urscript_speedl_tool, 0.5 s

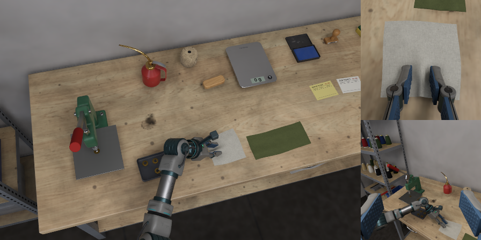R 447 535 117, -81 7 59, 59 8 80, 96. L 189 1123 432, 70 67 26, 34 1 -94, 24. Base. Camera 2043, 5 90 44, 100 -5 0

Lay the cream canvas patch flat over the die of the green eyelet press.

speedl(in_tool([0.000, 0.000, 0.000, 0.00, 0.00, 0.00]), a=5) # right
rq_move(0) # right
speedl(in_tool([-0.003, 0.001, -0.003, 0.00, 0.00, 0.00]), a=5) # left
rq_move(232) # left
set_base([0.000, 0.000, 0.000])
